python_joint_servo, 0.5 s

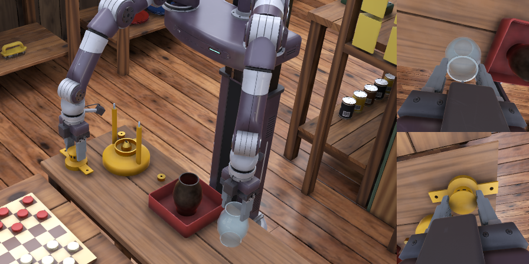R joints -10 92 -7 56 0 38 11, 571 -94 850, 0 1 -100, -1 -100 -1, 51. L joints 36 55 28 68 0 28 -36, 430 453 918, 0 0 -100, -1 -100 0, 57. Torso joints 867. Base. Camera 1351 1140 1983, -60 -55 -58, -71 70 8
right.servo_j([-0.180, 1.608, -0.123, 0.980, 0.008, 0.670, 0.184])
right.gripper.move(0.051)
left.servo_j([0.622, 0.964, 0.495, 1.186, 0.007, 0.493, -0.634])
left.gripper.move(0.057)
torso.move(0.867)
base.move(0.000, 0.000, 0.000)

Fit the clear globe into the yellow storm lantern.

right.servo_j([-0.181, 1.610, -0.123, 0.978, 0.005, 0.669, 0.187])
right.gripper.move(0.041)
left.servo_j([0.622, 0.881, 0.493, 1.238, 0.007, 0.526, -0.634])
left.gripper.move(0.050)
